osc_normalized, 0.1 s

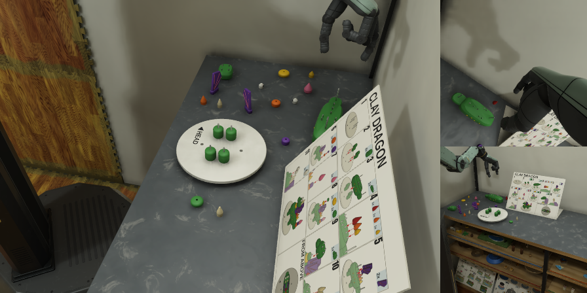R 792 -324 239, -18 -19 -97, 74 -68 0, 47, tips 20 11 148, 19 101 150, 8 53 89, -13 49 79. Base. Camera 251 -992 715, 24 68 -69, 94 -34 -1

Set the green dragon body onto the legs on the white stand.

[0.001, -0.001, -0.059, 0.000, 0.000, 0.000, 0.18, 0.000, 0.000, 0.000, 0.000, 0.000, 0.000, 0.000, 0.000, 0.000, 0.000, 0.000, 0.000, 0.000, 0.000, 0.000]
